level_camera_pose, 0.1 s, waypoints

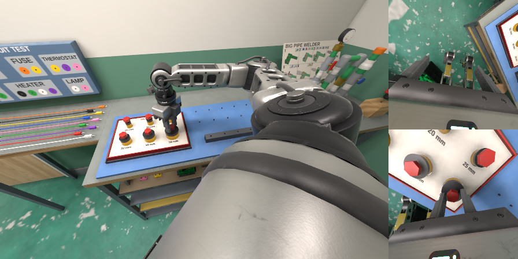R -95 373 381, 0 100 0, 45 0 89, 35. L -338 156 2, 0 100 0, 60 0 80, 110. Base. Head -53 46. Camera 1214, 0 72 70, 100 0 0
R476593345500600500545500589035 L415539250500600500560500580110 B500500500 E500500

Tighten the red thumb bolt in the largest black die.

R476593345500600500545500589000 L415539251
